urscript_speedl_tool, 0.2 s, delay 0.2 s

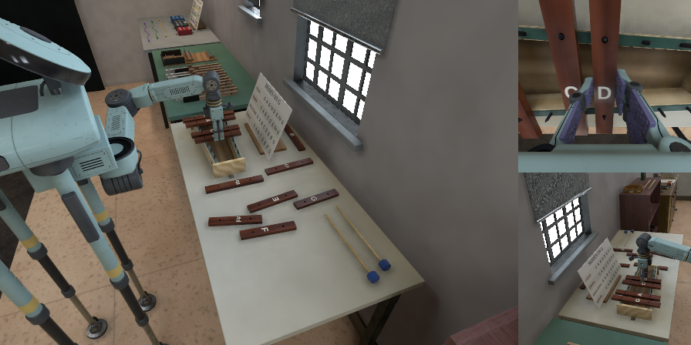R -194 729 1168, 0 100 0, 34 0 -94, 31. Base. Camera 819, -1 63 77, 100 1 0

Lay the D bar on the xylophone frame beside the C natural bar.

speedl(in_tool([0.000, 0.000, 0.000, 0.00, 0.00, 0.00]), a=5)
rq_move(157)
set_base([0.000, 0.000, 0.00])
